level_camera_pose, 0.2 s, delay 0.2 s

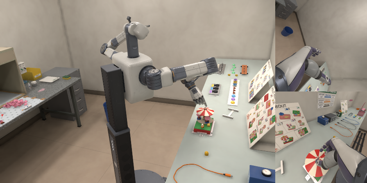R 416 808 1475, 50 87 1, 2 0 -100, 18, tips 15 24 124, 16 70 126, 6 43 74, -10 40 66, -21 40 59. L 35 329 1969, 85 -3 53, 48 -36 -80, 96, tips 15 12 123, 21 -106 124, 4 -106 125, -13 -107 122, -28 -104 102. Base. Camera 990, -3 42 91, 100 8 0
R604702619550587501502500400018t500500500i500500500m500500500r500500500l500500500 L509582742585497553548464420096t500500500i500500500m500500500r500500500l500500500 B500500500

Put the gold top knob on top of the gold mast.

R604700619550587501502499400019t500498500i500502500m500500502
